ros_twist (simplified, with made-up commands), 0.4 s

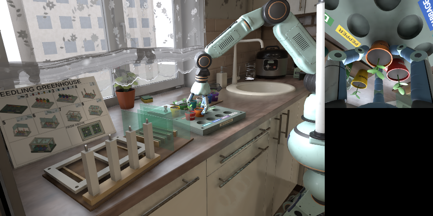R 421 320 60, 12 -2 -99, -23 97 -4, 45, tips 0 -30 146, 26 16 146, -27 15 146. Base. Camera -251 1159 397, 72 -63 -28, -67 -74 -7

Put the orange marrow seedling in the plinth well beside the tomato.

twist: {linear: {x: 0.001, y: 0.000, z: -0.001}, angular: {x: 0.00, y: 0.00, z: 0.00}}
gripper: {position: 0.058}
thumb: {thumb_x: 0.000, thumb_y: -0.040, thumb_z: 0.007}
index: {index_x: 0.043, index_y: 0.026, index_z: 0.010}
middle: {middle_x: -0.045, middle_y: 0.026, middle_z: 0.010}
cmd_vel: {linear: {x: 0.000, y: 0.000}, angular: {z: 0.000}}
